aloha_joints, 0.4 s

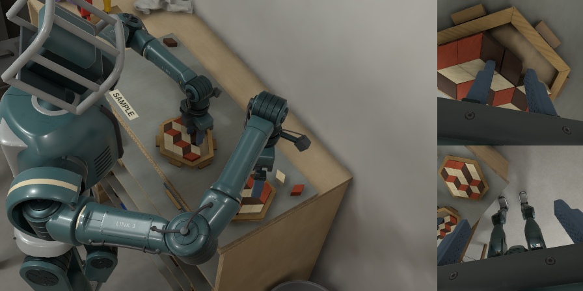R joints 104 19 -75 80 -80 111 -115, 476 -69 396, 0 0 -100, 0 -100 0, 110. L joints 18 64 -38 120 -121 88 -100, 337 311 52, 0 1 -100, 59 -81 -1, 40. Torso joints 503. Base. Camera 319 -927 1527, 5 63 -77, 100 3 8
[0.306, 1.115, -0.666, 2.102, -2.114, 1.543, -1.747, 0.36, 1.810, 0.337, -1.312, 1.403, -1.391, 1.936, -2.011, 1.00, 0.503, 0.000, 0.000, 0.000]

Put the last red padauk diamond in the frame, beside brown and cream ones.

[0.308, 1.116, -0.665, 2.103, -2.112, 1.545, -1.746, 0.31, 1.810, 0.337, -1.312, 1.403, -1.391, 1.936, -2.011, 1.00, 0.503, 0.000, 0.000, 0.000]
